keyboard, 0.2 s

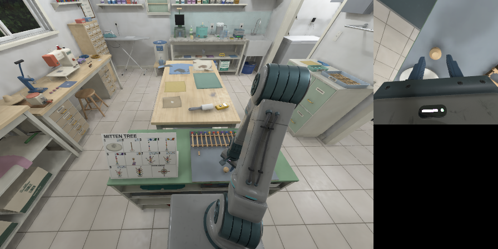R 248 720 343, 1 100 0, -65 1 76, 46. Base. Camera 1604, 0 72 69, 100 0 0

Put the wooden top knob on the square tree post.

> d1 f18
